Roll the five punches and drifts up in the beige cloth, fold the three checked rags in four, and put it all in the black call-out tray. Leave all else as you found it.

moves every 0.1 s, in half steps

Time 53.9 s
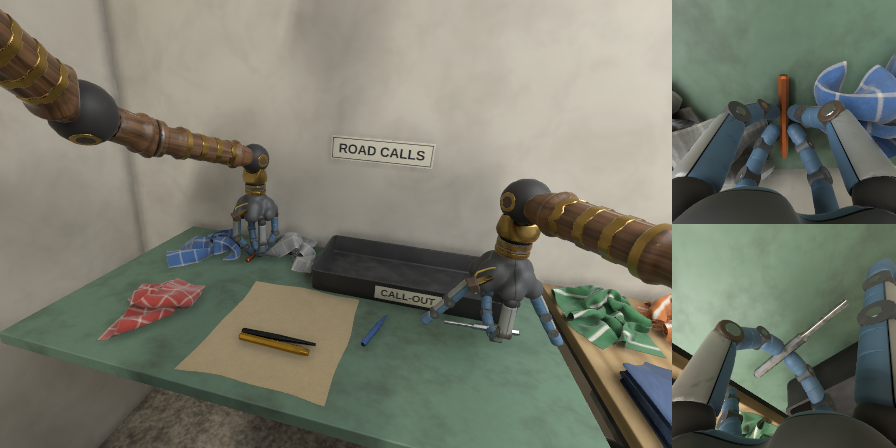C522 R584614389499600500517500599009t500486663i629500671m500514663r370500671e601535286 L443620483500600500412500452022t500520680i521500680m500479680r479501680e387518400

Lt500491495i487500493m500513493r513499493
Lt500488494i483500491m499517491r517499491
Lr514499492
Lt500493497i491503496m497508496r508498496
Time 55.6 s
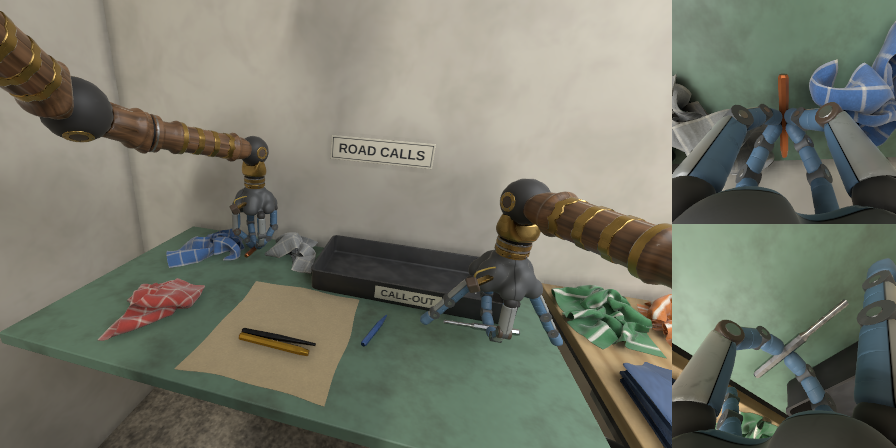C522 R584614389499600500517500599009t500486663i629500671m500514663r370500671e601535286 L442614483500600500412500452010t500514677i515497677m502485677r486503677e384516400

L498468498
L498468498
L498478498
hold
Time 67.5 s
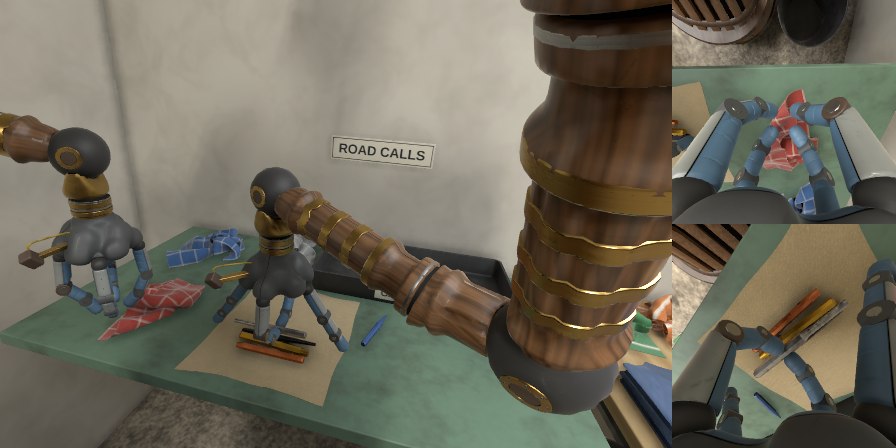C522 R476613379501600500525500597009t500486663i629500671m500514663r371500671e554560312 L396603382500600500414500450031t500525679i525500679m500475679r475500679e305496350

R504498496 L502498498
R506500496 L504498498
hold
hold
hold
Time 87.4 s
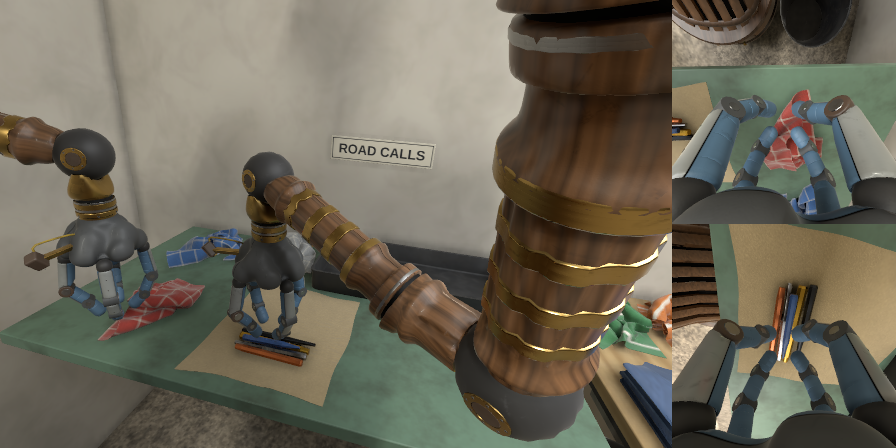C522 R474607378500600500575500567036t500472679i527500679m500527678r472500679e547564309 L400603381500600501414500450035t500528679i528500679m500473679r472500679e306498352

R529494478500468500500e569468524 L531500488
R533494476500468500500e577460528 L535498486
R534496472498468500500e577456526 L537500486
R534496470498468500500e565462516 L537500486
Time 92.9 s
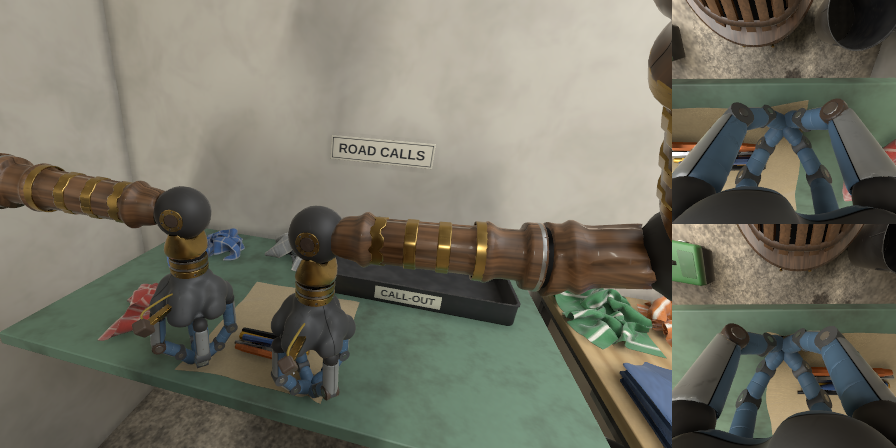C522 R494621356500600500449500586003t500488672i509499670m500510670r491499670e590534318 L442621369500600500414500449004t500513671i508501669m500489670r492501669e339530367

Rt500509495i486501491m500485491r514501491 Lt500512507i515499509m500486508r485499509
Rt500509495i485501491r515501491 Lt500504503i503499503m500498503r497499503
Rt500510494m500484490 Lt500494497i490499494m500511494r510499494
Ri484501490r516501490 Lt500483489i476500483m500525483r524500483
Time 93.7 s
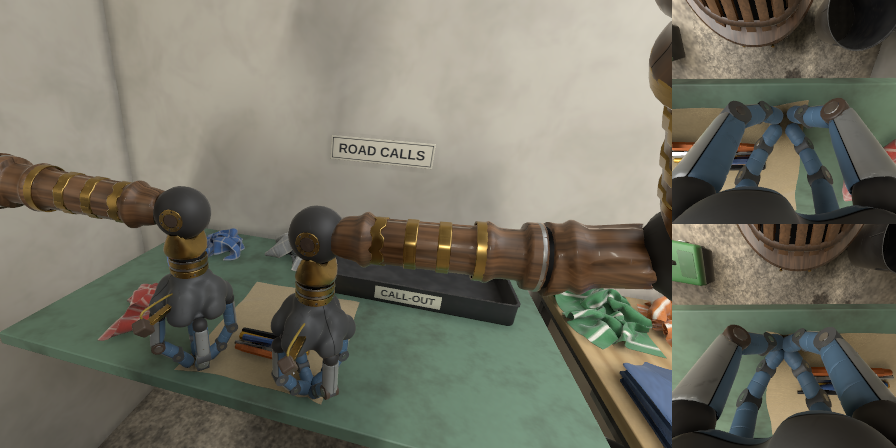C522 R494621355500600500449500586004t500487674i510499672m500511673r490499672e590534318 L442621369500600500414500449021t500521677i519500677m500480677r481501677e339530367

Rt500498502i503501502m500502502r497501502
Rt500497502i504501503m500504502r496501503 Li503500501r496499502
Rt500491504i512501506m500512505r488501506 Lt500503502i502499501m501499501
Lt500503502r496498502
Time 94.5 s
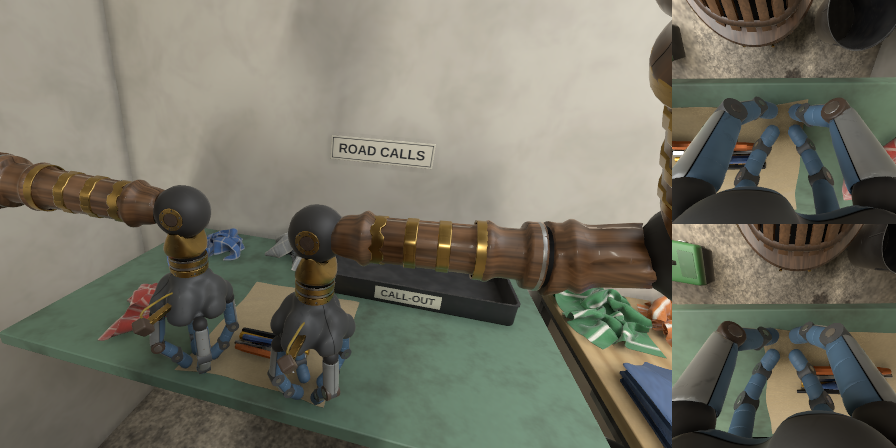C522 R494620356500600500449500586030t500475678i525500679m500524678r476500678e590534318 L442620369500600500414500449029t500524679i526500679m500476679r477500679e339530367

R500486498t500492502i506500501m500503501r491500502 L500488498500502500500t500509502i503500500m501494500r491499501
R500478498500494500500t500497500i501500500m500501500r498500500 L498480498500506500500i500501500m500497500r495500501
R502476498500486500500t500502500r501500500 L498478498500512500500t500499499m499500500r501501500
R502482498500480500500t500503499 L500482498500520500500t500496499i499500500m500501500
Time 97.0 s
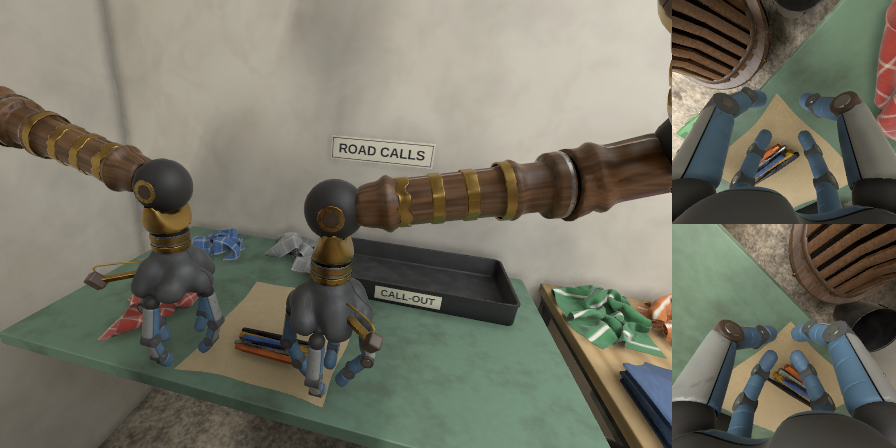C522 R500610353500600500403500525033t500473679i527500679m500526679r473500679e598511334 L435610370500600500403500525063t500542684i545500685m500460683r455500685e339505386

Lt500560498i600500473m500431496r400500473
Lt500544492m500452492
Lt500527493
Li512500490
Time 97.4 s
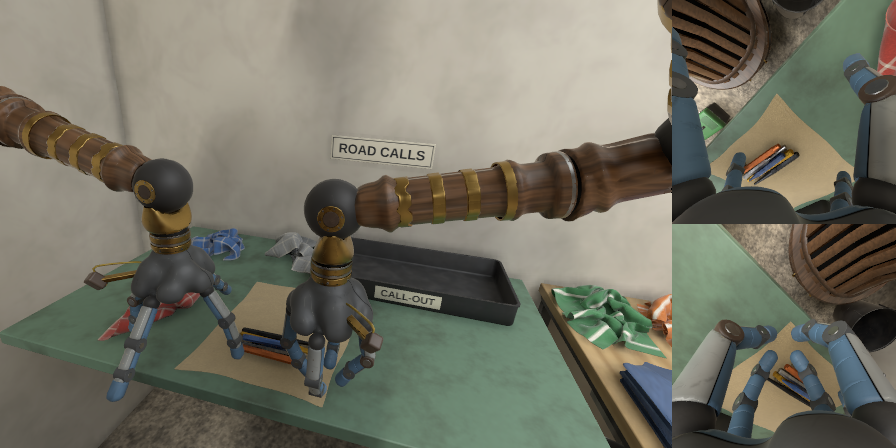C522 R500610353500600500403500525033t500473679i527500679m500526679r473500679e598511334 L435610370500600500403500525194t500606680i642500661m500393680r358500661e339505386

Lr496500496
Lt500501499r498500498
Rt500499500i501500500m500501500r499500500 Lt500498500
Rt500486505i517500506m500514505r483500506 Li502500498
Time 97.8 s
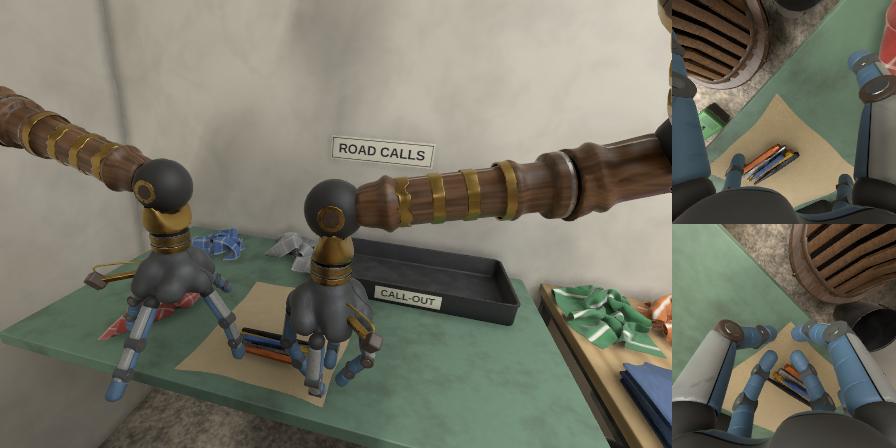C522 R500610353500600500403500525034t500473679i528500679m500527679r473500679e598511334 L435610370500600500403500525195t500611679i644500659m500390679r354500658e339505386

Rt500458508i563500506m500542508r437500506
Rt500439505i589500496m500568504r411500496
Rt500440498i600500473m500569496r400500473
Rt500455492m500548492
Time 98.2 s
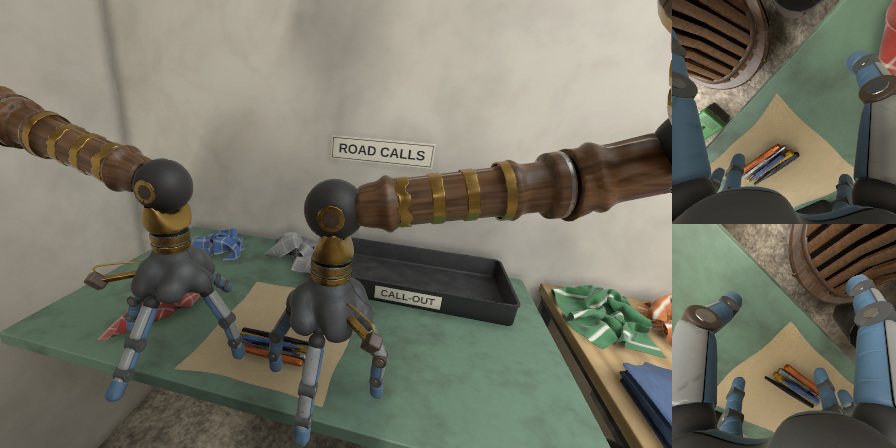C522 R500610353500600500403500525168t500407685i624500674m500595684r376500674e598511334 L435610370500600500403500525195t500610679i644500659m500390679r354500657e339505386

Rt500475493i532500481
Ri512500490r487500490
hold
hold
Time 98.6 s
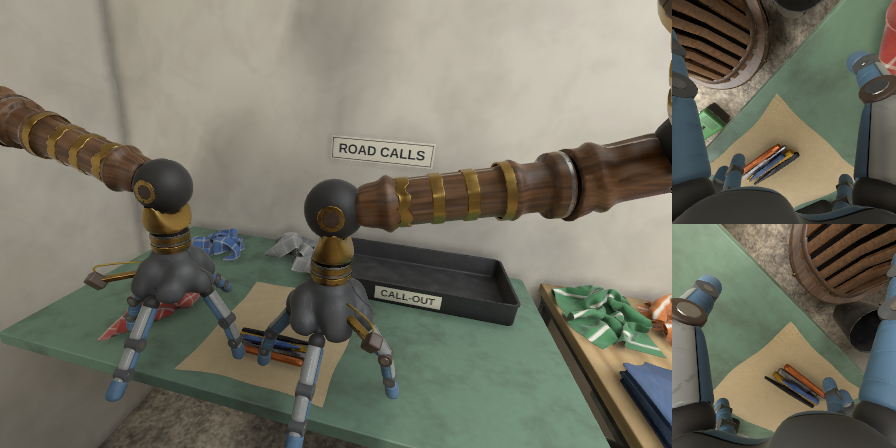C522 R500610353500600500403500525195t500390679i645500658m500609679r354500657e598511334 L435610370500600500403500525195t500610679i644500659m500390679r354500657e339505386

hold
Rt500510500m500496500 Lt500495500i502500498m500504500
Rt500513500m500490500 Lt500489500m500510500
Rt500512500m500489500 Lt500488500m500511500
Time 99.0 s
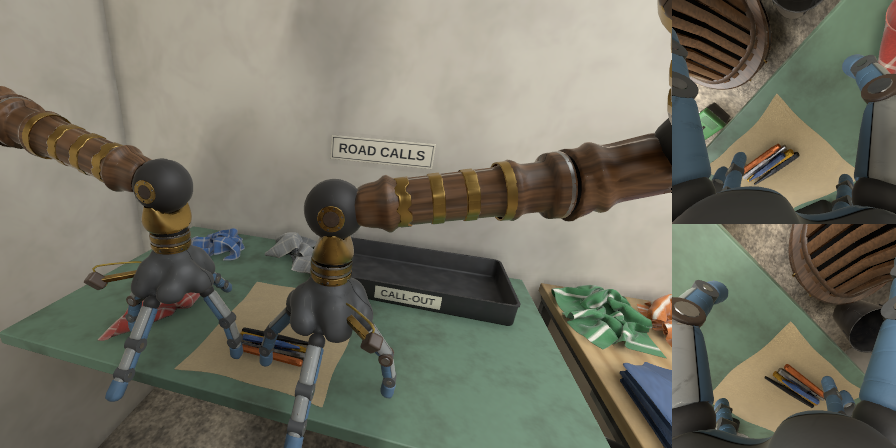C522 R500610353500600500403500525187t500398679i646500658m500605679r354500657e598511334 L435610370500600500403500525191t500605679i644500660m500395680r354500657e339505386

Rt500508499m500490499 Lt500490499m500510499
Rt500505500m500490500 Lt500493499m500510499
Rt500504500m500489500 Lt500495500m500511500
Rt500505500m500488500 Lt500495500m500512500
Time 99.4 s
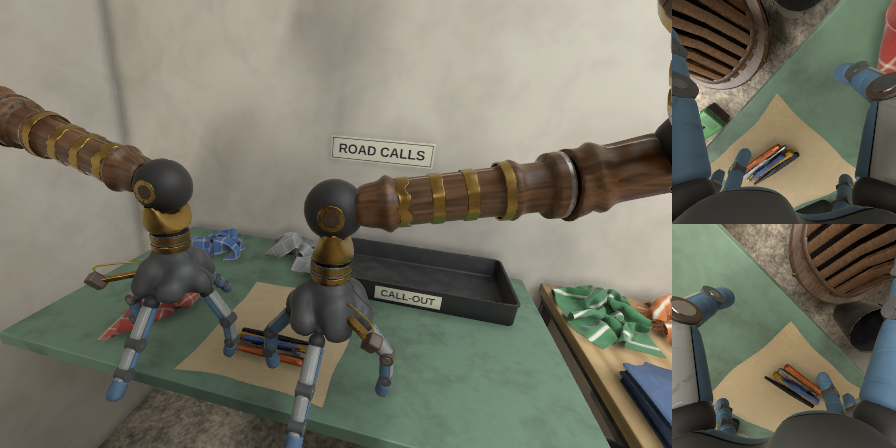C522 R500610353500600500403500525165t500407679i646500658m500592679r354500657e598511334 L435610370500600500403500525165t500593679i643500660m500409679r354500657e339505386

Rt500507500m500489500 Lt500494500m500512500
Rt500507500m500489500 Lt500492500m500512500
Rt500507500m500489500 Lt500492500m500512500
Rt500507500m500489500 Lt500492500m500512500
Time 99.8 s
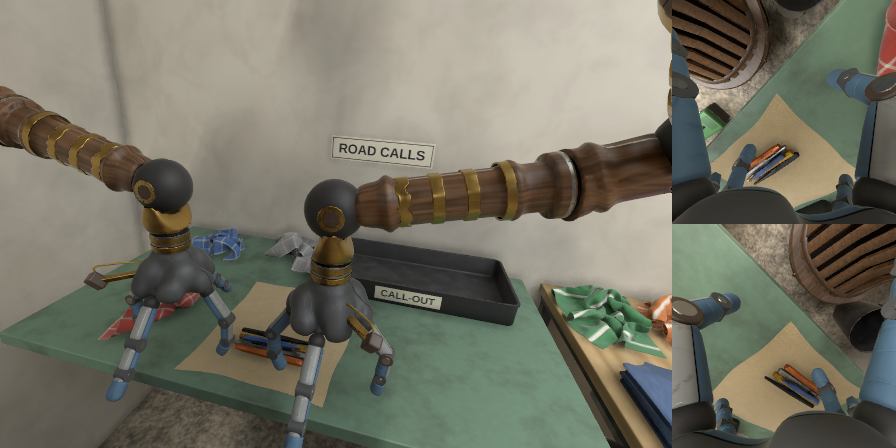C522 R500610353500600500403500525143t500415679i646500658m500578679r354500657e598511334 L435610370500600500403500525143t500585679i643500660m500423679r354500657e339505386

Rt500508500m500488500 Lt500492500m500512500
Rt500508500m500488500 Lt500492500m500512500
Rt500508500m500488500 Lt500492500m500512500
Rt500508500m500488500 Lt500492500m500512500
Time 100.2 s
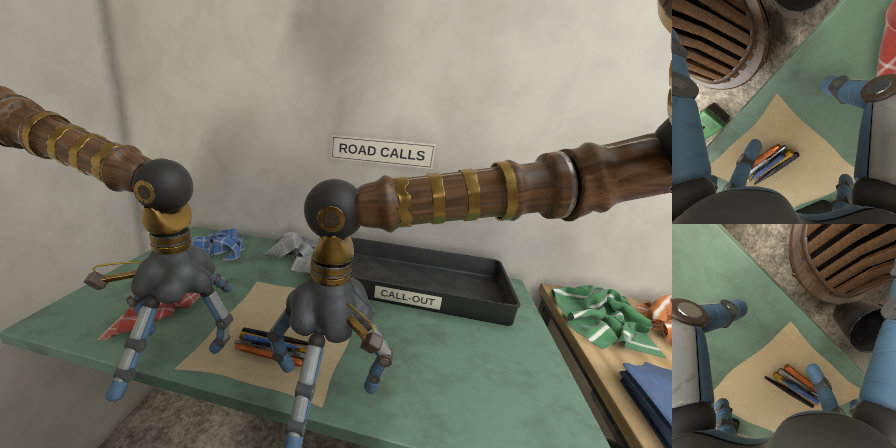C522 R500610353500600500403500525117t500426679i646500658m500563679r354500657e598511334 L435610370500600500403500525116t500574679i643500660m500438679r354500657e339505386

Rt500509500m500488500 Lt500490500m500512500
Rt500511500m500488500 Lt500488500m500512500
Rt500512500m500487500 Lt500488500m500512500
Rt500512500m500487500 Lt500488500m500512500
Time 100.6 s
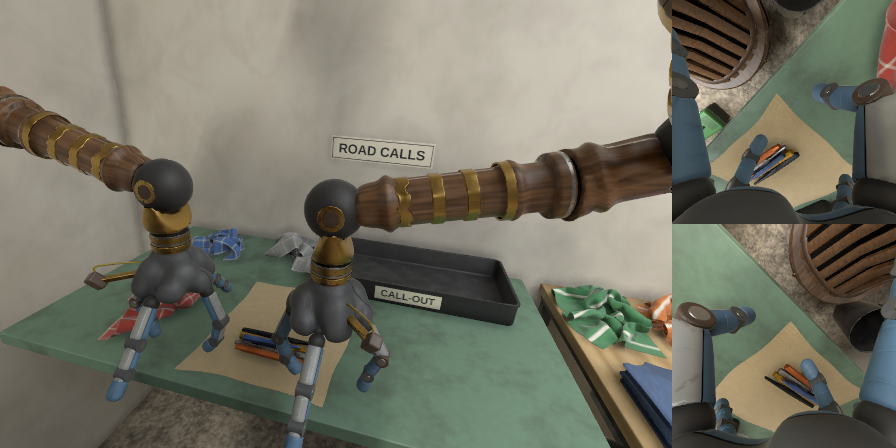C522 R500610353500600500403500525093t500437679i646500658m500550679r354500657e598511334 L435610370500600500403500525092t500562679i643500660m500451679r354500657e339505386

Rt500512500m500487500 Lt500488500m500512500
Rt500512500m500487500 Lt500488500m500513500
Rt500512500m500487500 Lt500488500m500513500
Rt500512500m500494500 Lt500488500m500506500
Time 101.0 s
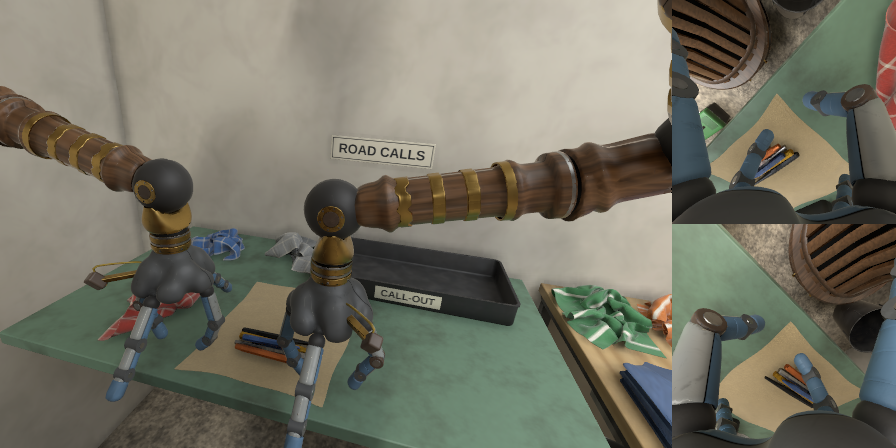C522 R500610353500600500403500525060t500454679i646500658m500534680r354500657e598511334 L435610370500600500403500525059t500545679i643500660m500467679r354500657e339505386

Rt500512500m500494499 Lt500488500m500505499
Rt500513500 Lt500488500
Rt500502499m500495498 Lt500499500m500504499
Rt500507496i496500504m500486494r503500502 Lt500494497i501500499m500514495r504500503
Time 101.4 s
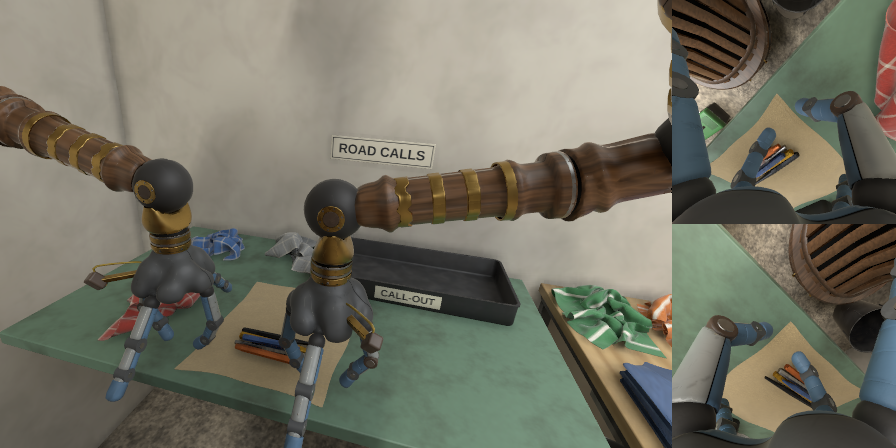C522 R500610353500600500403500525044t500465679i646500658m500529678r354500657e598511334 L435610370500600500403500525045t500535679i643500660m500471678r354500657e339505386

Rt500504500i501500500m500500501r501500500 Lt500497500i503500497m500501500r500499500
Rt500508498i498500502m500493497r501500501 Lt500493498i502500498m500506497r501500501
Rt500513495i497500503m500485492r506500505 Lt500503502i504500497m500493503r498500498
Rt500500501i501500499m500505502r499500499 Lt500499501m500495502
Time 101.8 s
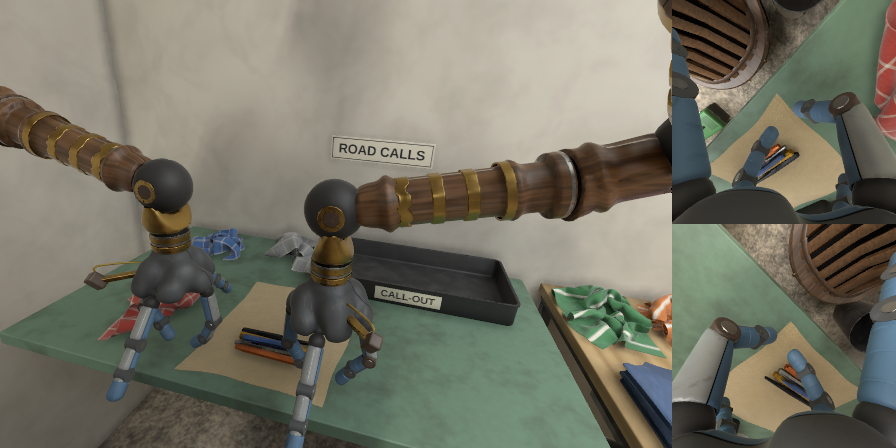C522 R500610353500600500403500525020t500476674i642500661m500516673r358500661e598511334 L435610370500600500403500525038t500532678i644500660m500474677r355500658e339505386

Ri503500497 Lt500494498i501500499m500508497r502500502
Lt500499500i502500498m500498501r499500499
Lt500500501i501500499
hold
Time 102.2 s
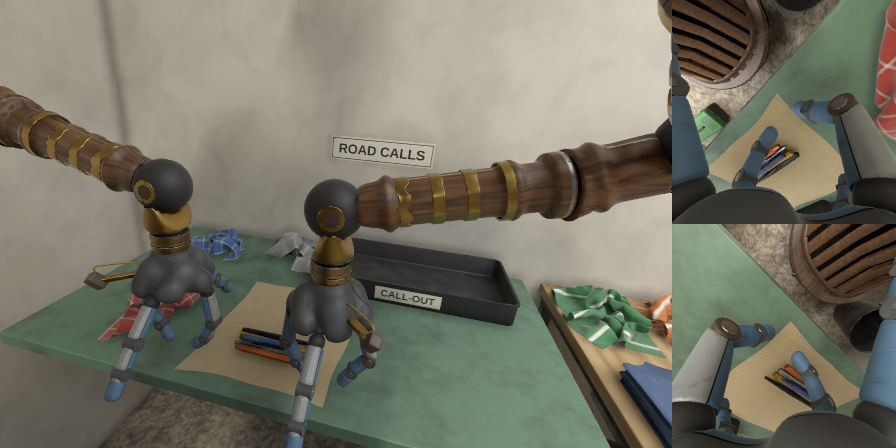C522 R500610353500600500403500525039t500470679i646500658m500529679r355500658e598511334 L435610370500600500403500525036t500530678i645500658m500474678r355500658e339505386

Rm500501500 Lt500500501
hold
L502500496
R496502500 L506502496
R490504501 L510504495
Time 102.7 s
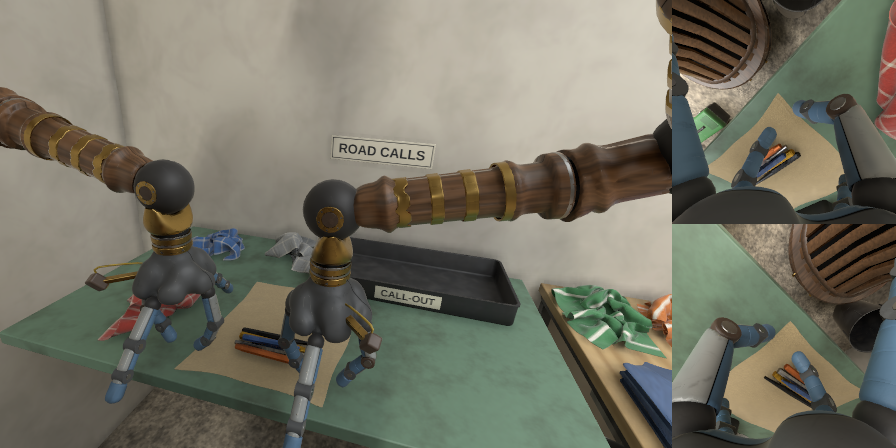C522 R500611353500600500403500525040t500470679i646500657m500530679r354500657e598511334 L436611369500600500403500525039t500530679i646500658m500471679r354500657e339506386

R482508503 L516506495
R478510503 L518510493
R478510503 L520510493
R482508503 L521508491
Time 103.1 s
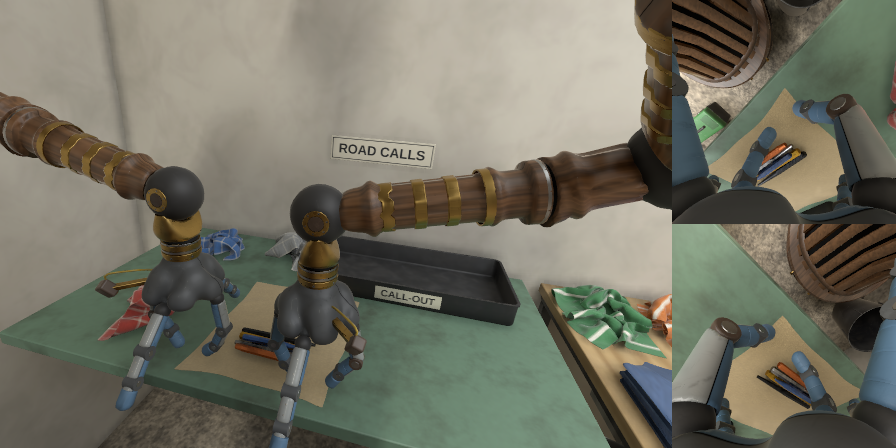C522 R495613354500600500403500525040t500470679i646500657m500530679r354500657e594514336 L440613368500600500403500525039t500530679i646500658m500471679r354500657e343509387

R486506501 L516506493
R490504499 L508504496
R496502500
L502500498
hold
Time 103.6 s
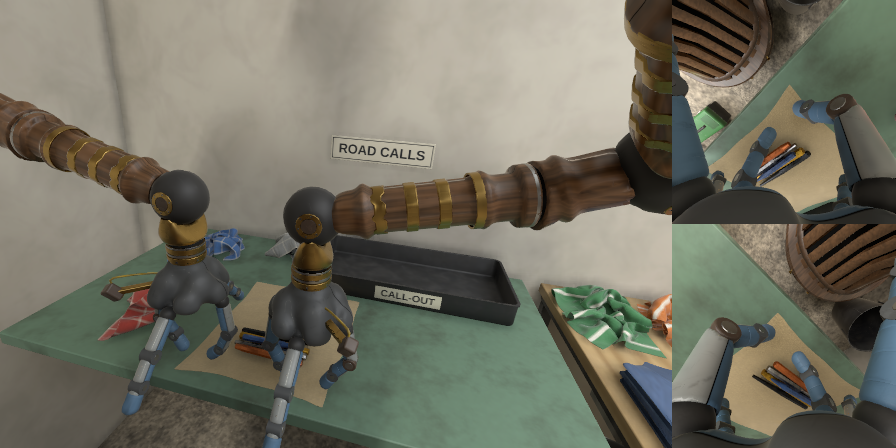C522 R493614355500600500403500525040t500470679i646500657m500530679r354500657e592516337 L442614368500600500403500525039t500530679i646500658m500471679r354500657e345511388

hold
R500502498 L500502498
R500506498 L500506496
R498512498 L500510496
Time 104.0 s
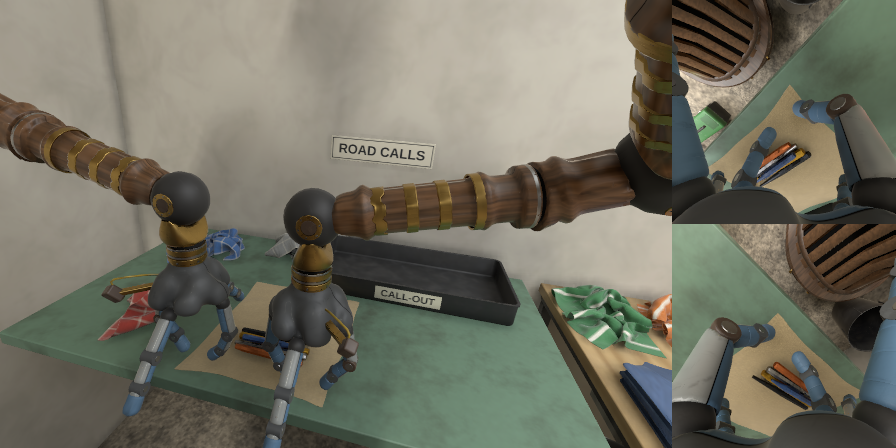C522 R493614355500600500403500525040t500470679i646500657m500530679r354500657e592516337 L442615368500600500403500525039t500530679i646500658m500471679r354500657e346511387

R498516498 L502514496
R498518498 L502516496
R498516498 L502516496
R498512498500500502500 L502512498
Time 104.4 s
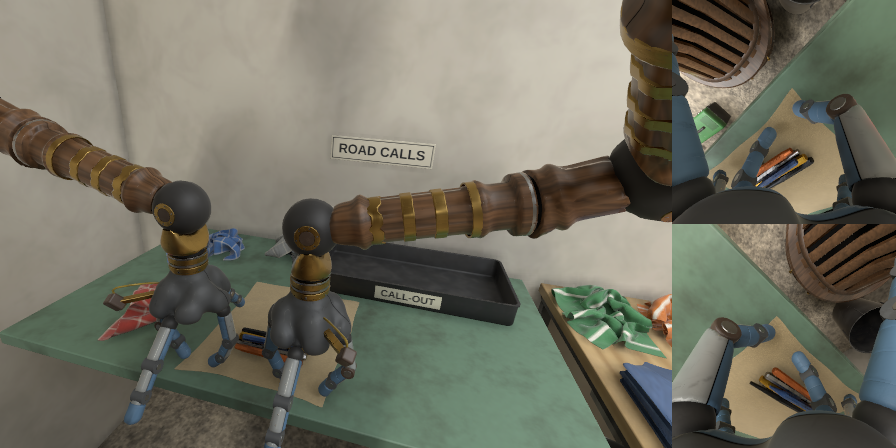C522 R493618355500600500403500525040t500470679i646500657m500530679r354500657e590518337 L442618367500600500403500525039t500530679i646500658m500471679r354500657e346513387

R498508498 L502508500502502500500
R498504498 L500504498
hold
hold
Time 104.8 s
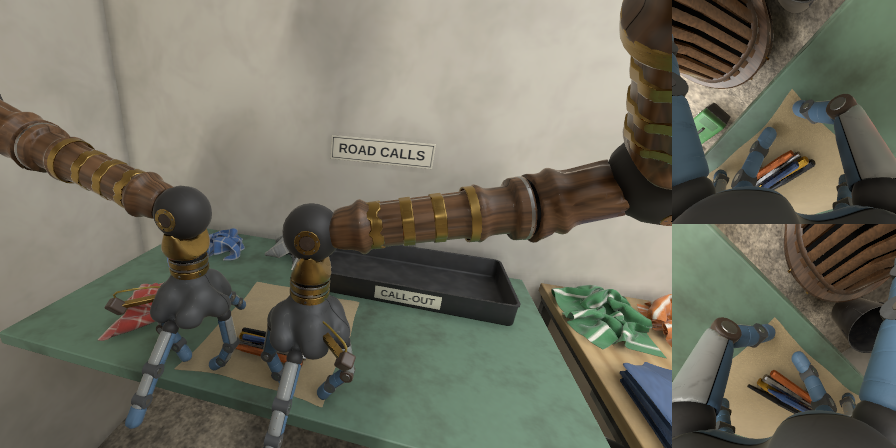C522 R492620355499600500403500525040t500470679i646500657m500530679r354500657e590519337 L442620367500600500403500526039t500530679i646500658m500471679r354500657e347514387

hold
L500500498
R502502498 L500502498
R500504498 L500502498
R500504498 L500502498
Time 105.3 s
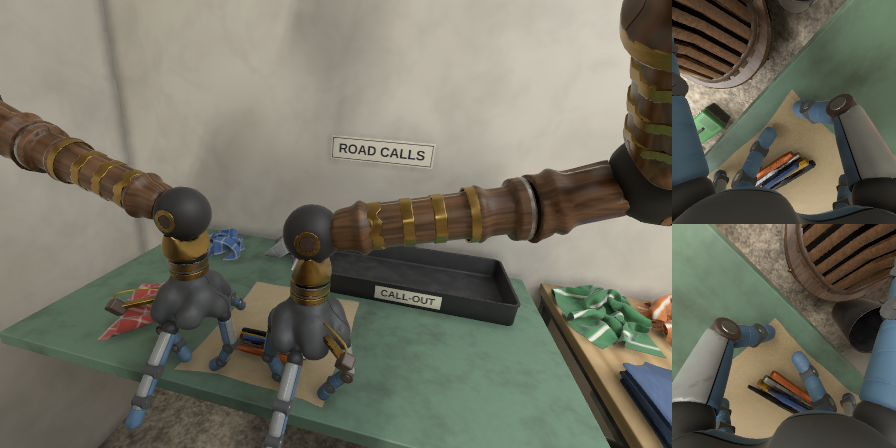C522 R492620355499600500403499525040t500470679i646500657m500529679r354500657e590519336 L442620367500600500403500526039t500530679i646500658m500471679r354500657e347514387

L500504498
R500504498 Lm500499500
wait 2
Rt500501500m500499500 L502502498t500498499m500502499r500500501
R498504500t500504499i497500503m500495498r503500503 L504502498t500495498i496500504m500506498r504500503
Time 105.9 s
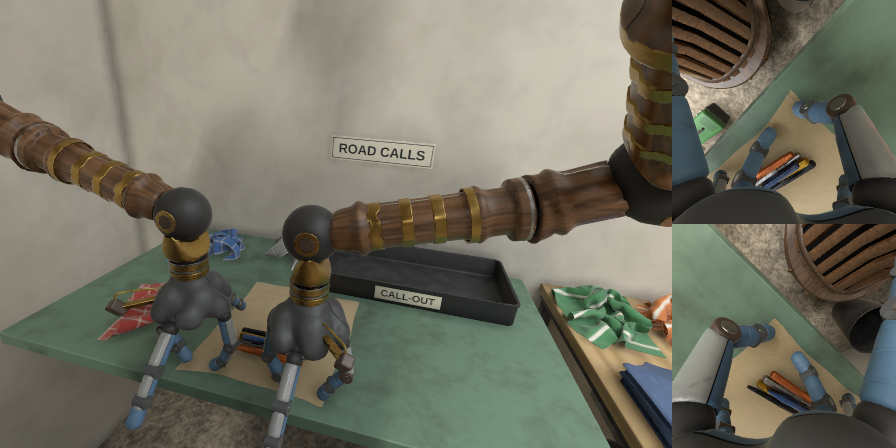C522 R492620355500600500403500525039t500470679i646500657m500529678r354500657e590519336 L443620367500600501403500526037t500528678i646500658m500472678r354500657e347514387

R496504500t500506497i493500506m500492496r506500505 L504502498t500494498i493500506m500508497r508500506
Rm500492497r508500506 L504502496t500495498i492500506r508500506
R496502500i492500506r508500506 L504502496i492500506m500505498r508500506
R494500500t500501500i492500506r508500506 L504500496t500498499i492500506m500503499r508500506
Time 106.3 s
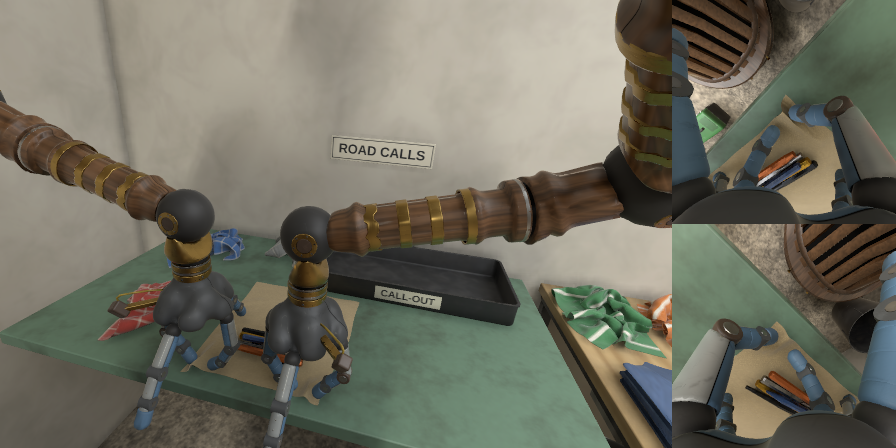C522 R491621355500600500403500525025t500476676i638500664m500521675r363500664e589520337 L444621367500600500403500526024t500523676i637500665m500479675r363500664e348515387

Rt500500501i492500506m500500501r508500505 L504500496t500499500i492500505r508500505
R496498498t500501501i492500505m500499500r508500505 L504502496i492500505r508500505
R494500500i492500505m501500500r508500505 L504500498i492500505m500500501r508500505
R494500500t500502499i492500505m500498499r506500504 L506500498t500501503i516500488m500497504r484500489
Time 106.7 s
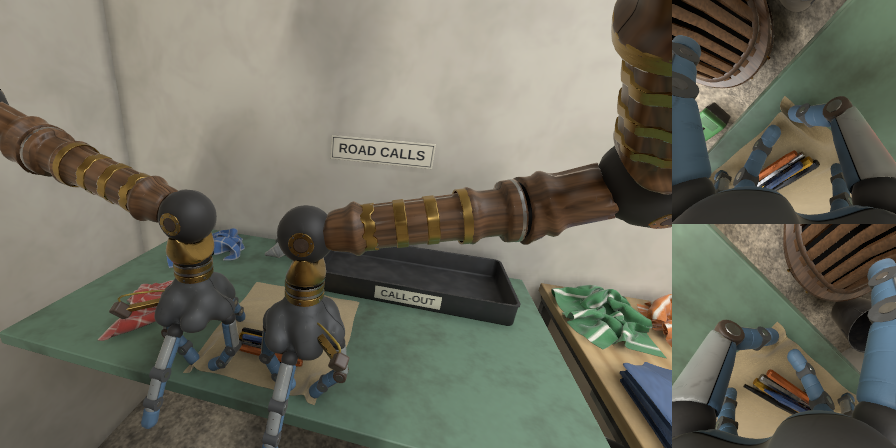C522 R490621355500600500403500525024t500477677i628500671m500520675r372500670e588520337 L444621367500600501403500526022t500522676i628500671m500480675r372500670e349516387

Ri492500505m500498499r506500504
Rt500502500i492500504r507500504 Lt500500503m500499503
Rt500501500r507500504 Lt500502501m500497501
Rt500496503i524500483m500506504r478500485 Lt500499499i500500501m500502499r501500500
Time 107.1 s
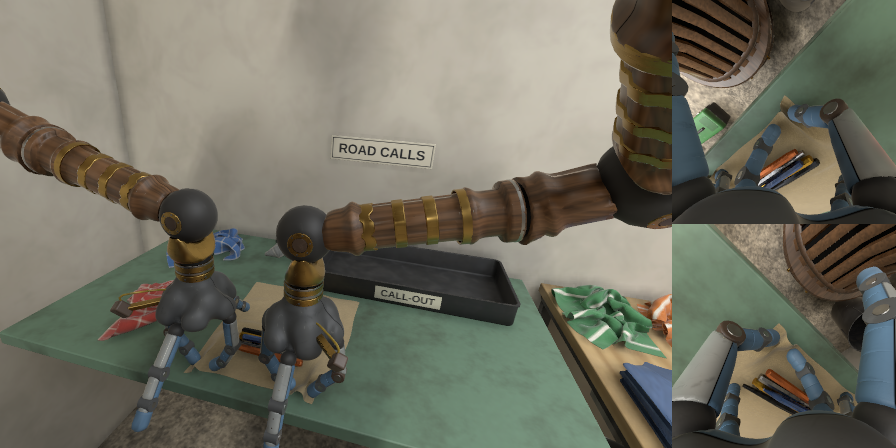C522 R490621355500600500403500525021t500479676i620500675m500519675r379500674e588520338 L445621367499600501403499526022t500521678i646500658m500480677r354500658e349516387

Rt500500503i526500482m500503504 Lt500495498i492500506m500507497r506500505
Li493500506r508500507
Rt500502502m500499502r492500493 Li490500508r508500506
Rt500501500i502500498m500499500r498500498 Li494500505r508500506
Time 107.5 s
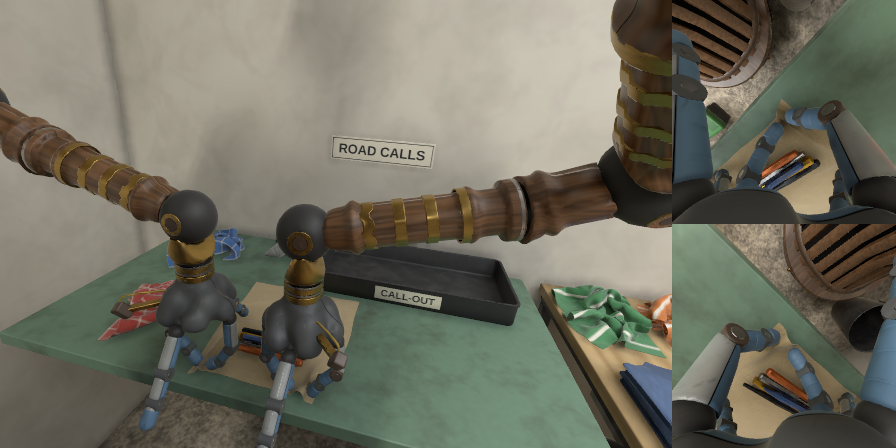C522 R490620355500600500403500525022t500480679i645500658m500521678r355500658e588520338 L445621367500600501403500526009t500516676i634500668m500487675r363500665e349516387

Rt500504498i496500504m500493497r503500502 Li495500503m500501500r508500506
Rt500506497i492500506m500491496r508500506 Lt500505503i513500489m500493504r490500492
Lt500502502i513500489m500497502r490500492
Ri492500506m500496498r508500506 Lt500499500i504500497m500502499r497500498
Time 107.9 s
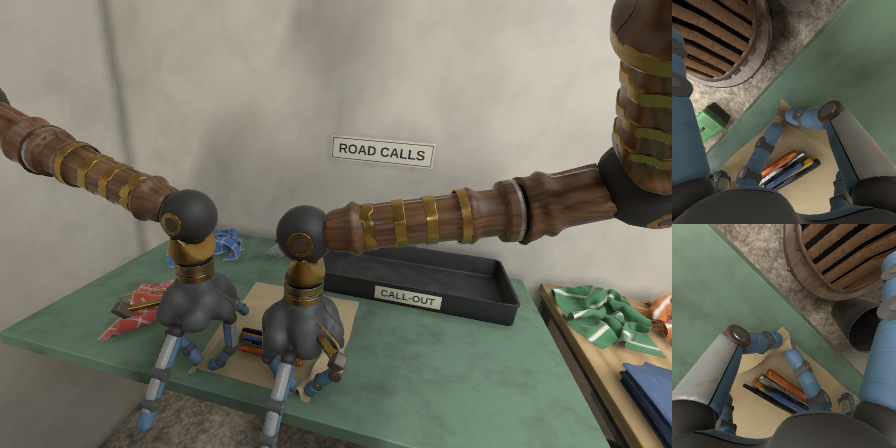C522 R490621355500600500403500525010t500484676i638500664m500514676r362500663e588520338 L445621367500600500403500526012t500516677i642500661m500484676r358500661e349516387

Ri492500506r508500506 L500502498i492500506m500504498r507500505
Ri492500505r508500505 Li492500506m500504498r508500506
R498500498i492500505r508500505 Li492500506r508500506
R496502500i492500505r508500505 L504502498i492500505r508500505
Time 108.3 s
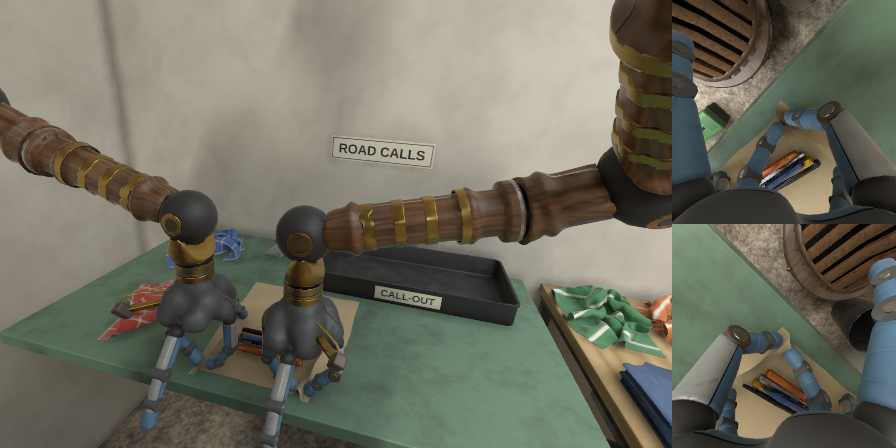C522 R490621355500600500403500525010t500484676i629500670m500514675r371500669e588520338 L445621367500600501403500526006t500514675i632500668m500488674r366500668e349516387

R500498498i492500505r508500505 L500498498t500503503i513500490m500495504r488500490
Ri491500505r508500504 Lt500501503m500497504r486500489
R502500498i491500504r509500504 Lt500500503
Ri493500503r508500504 Lt500499502m500501502
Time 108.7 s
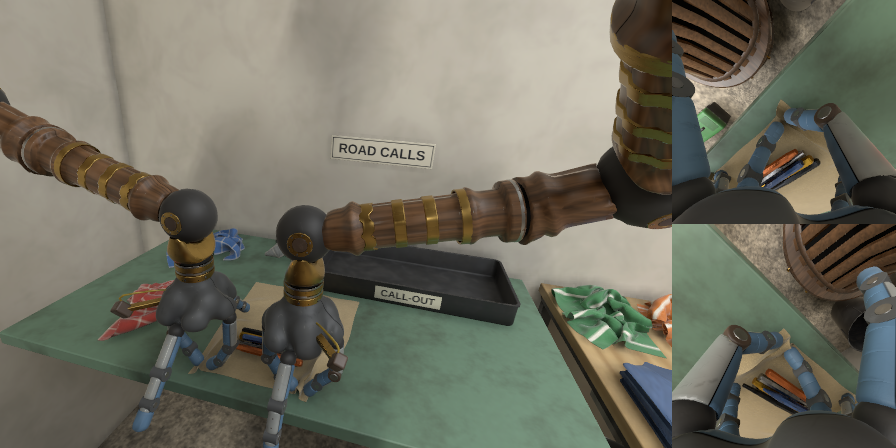C522 R490621355500600500403500525010t500485676i620500675m500514675r380500674e588520338 L445621367500600501403500526008t500514678i645500659m500487677r355500658e349516387

Lt500497501m500502501
Lt500496501m500503501
Ri499500501 L500504498t500496501m500503501
Lt500496501m500503501
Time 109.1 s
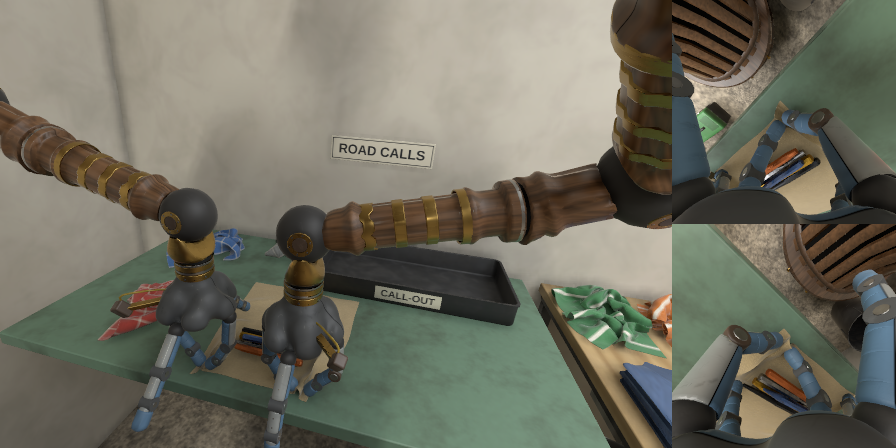C522 R490621355500600500403500525010t500485676i616500677m500514675r385500677e588520338 L445620367500600501403500526001t500510679i646500658m500489679r354500657e349516387

Lt500495500m500504501
Lt500496498m500504498r501500501
Rm500497499 Lt500492496i497500503m500510495r504500503
Rt500505498i502500499m500492496r498500499 Lt500487493i493500506m500516491r507500506
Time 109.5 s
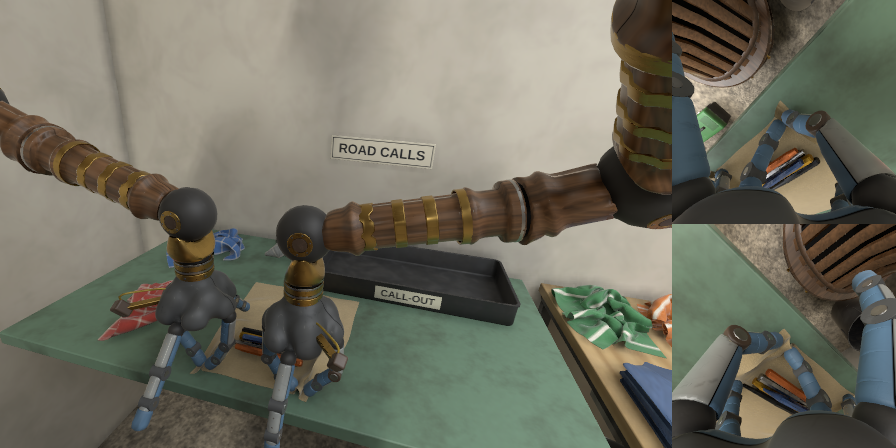C522 R490621355500600500403500525010t500485676i616500677m500514676r385500677e588520338 L445620367500600501403500526000t500509680i646500658m500490679r355500659e349516387

Rt500507496i501500499m500489494 Lt500484491i491500508m500521488r508500507
Rr499500500 Li492500507r508500506
Rt500504498i499500500m501494497 Li492500506m500521487r508500506
Rr501500501 Li492500506r508500506
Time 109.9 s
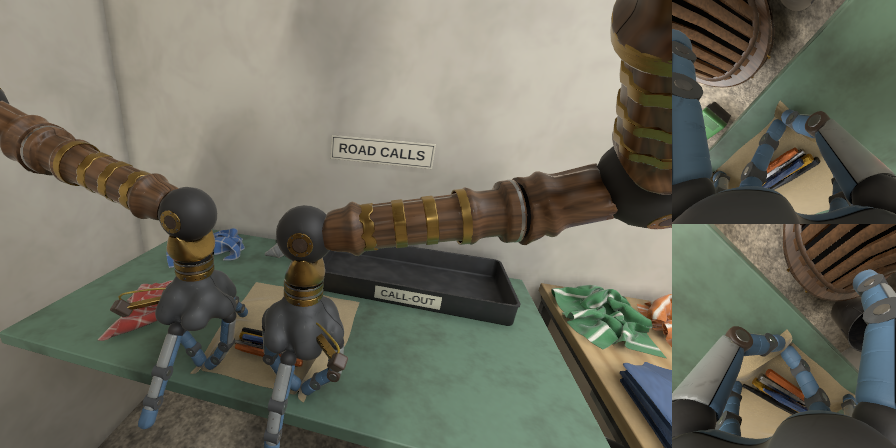C522 R490621355500600500403500525000t500489674i616500676m500508673r383500677e588520338 L445620367500600501403500526000t500509680i634500667m500490680r366500667e349515387

Li494500504r508500505
Li495500504r508500505
Rt500504498m500494497r501500500 Li497500502r504500503
Li498500501r505500503
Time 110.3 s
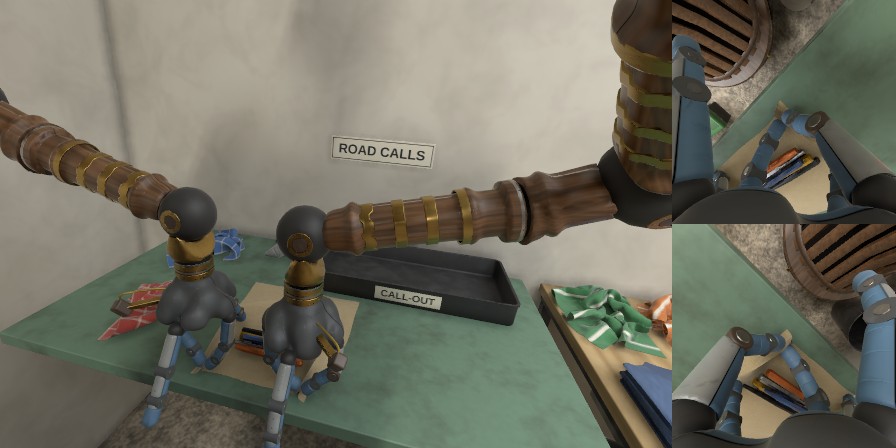C522 R490621355499600500403500525000t500489675i616500676m500508673r384500677e588520338 L445620367500600501403500526000t500509680i628500672m500490680r372500672e349515387

R500496498 L500506498i499500500r504500502
R498494498t500505497m500493496 L500504498r499500499
R498492496 L500500496i504500497
R498488494 L500494494
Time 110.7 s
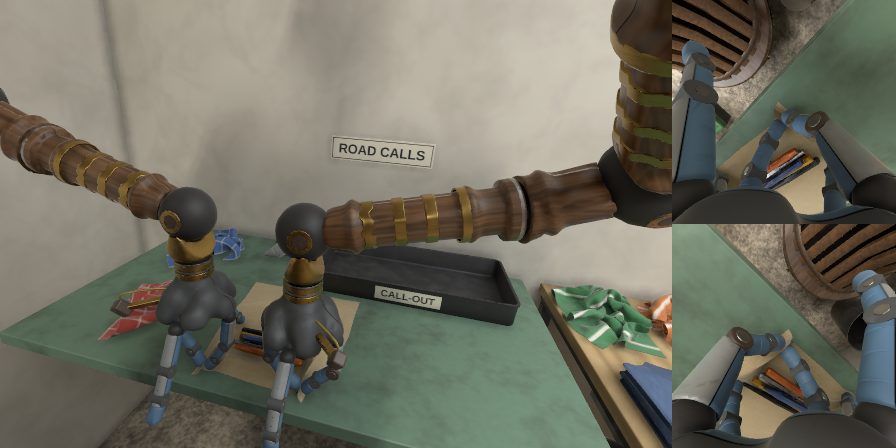C522 R490620355499600500403500525000t500489675i616500676m500508673r385500677e588520338 L445620367500600501403500526000t500509680i623500675m500490680r377500675e349516387

R497488490 L501492488
R495494484 L499492484
R495498482 L497496484
R497498482 L495498484
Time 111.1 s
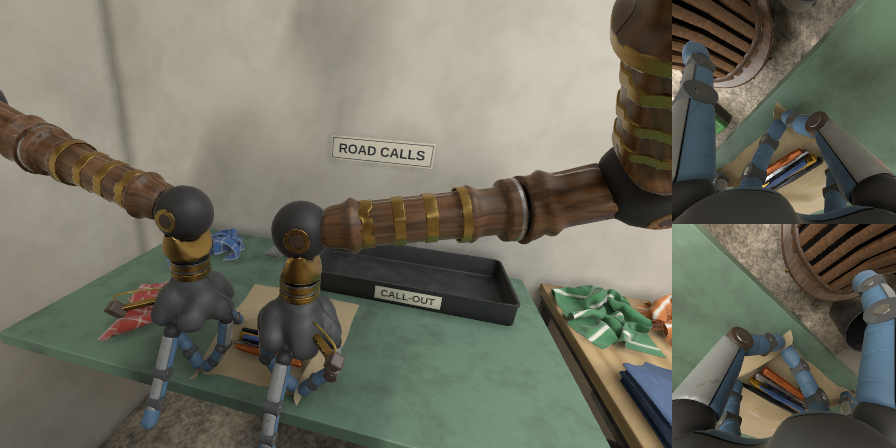C522 R489618352499600500403499525000t500489675i616500676m499508673r385500677e588520337 L444619364500600501403500526000t500509680i623500675m500490680r376500674e349516387

R497498484 L495498484
R497498484 L495498484
R497500482 L497500482
R497500482 L497500482
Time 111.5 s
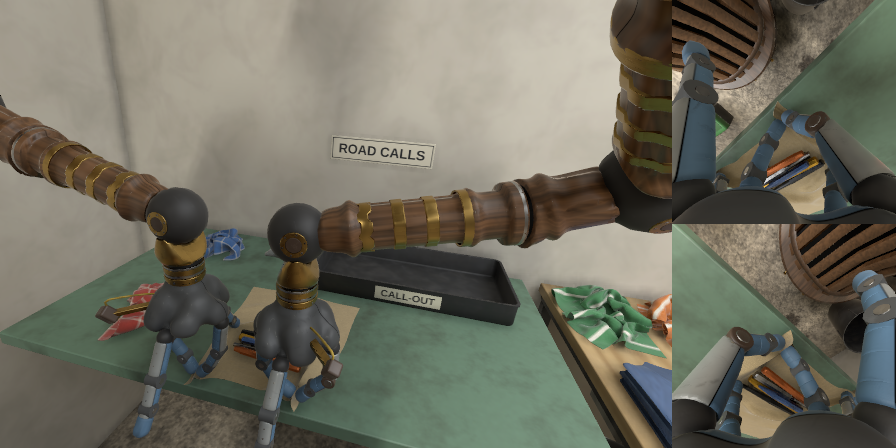C522 R488618349499600500403500525000t500489675i616500676m499508673r385500677e588521337 L444619360500600500403500526000t500509680i623500675m500490680r376500674e348517386

R495498482 L495498484
R497498482 L495498484
R497500486 L497500484
R499500490 L499500488
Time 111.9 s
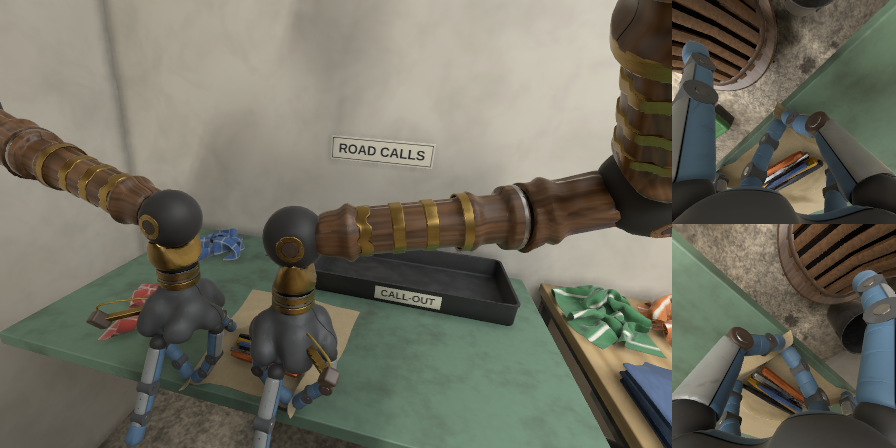C522 R487618346499600500403499525000t500489675i616500676m499508673r385500677e588522336 L443619358500600501403500526000t500509680i623500675m500490680r376500674e348517385

hold
R500498496 L500498496
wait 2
R500494498 L500496498
R502490498 L500490500
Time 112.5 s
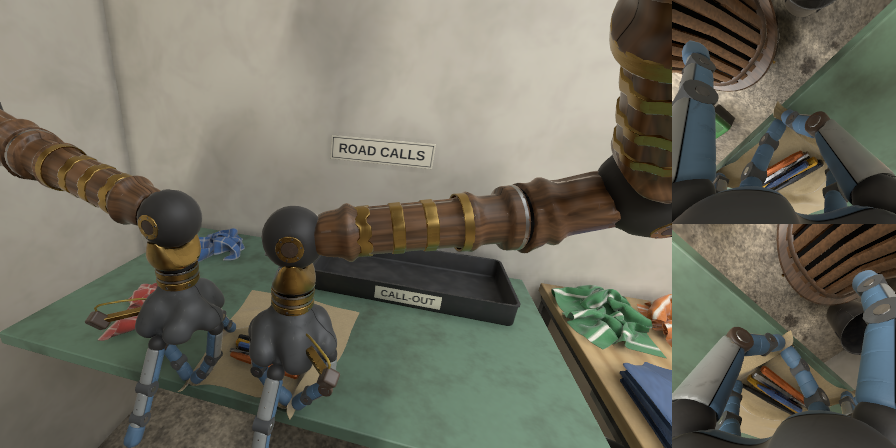C522 R487618346499600500403500525000t500489675i616500676m499508673r385500677e588522336 L443618357500600500403500526000t500509680i623500675m500490680r376500674e348517385

R504484498 L500482502
R504478500 L500476504
R504476504 L502476506
R502478506 L504476508
